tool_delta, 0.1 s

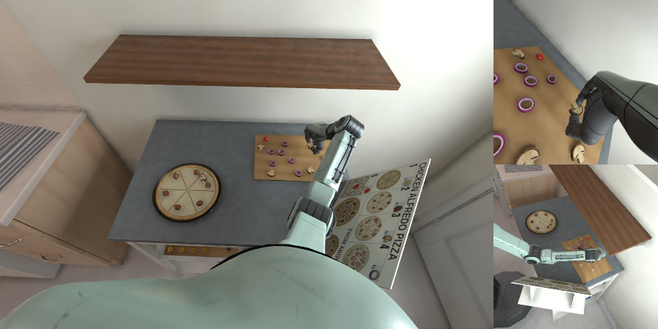R 283 729 635, -1 100 2, -24 -3 97, 11, tips 22 34 128, 23 76 130, 8 53 80, -13 50 72. Base. Head 26 54. Camera 772, 0 81 59, 100 0 0

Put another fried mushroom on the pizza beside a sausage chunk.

R512498492503500499497t500501499i500498499m500500500r500500500 B500500500
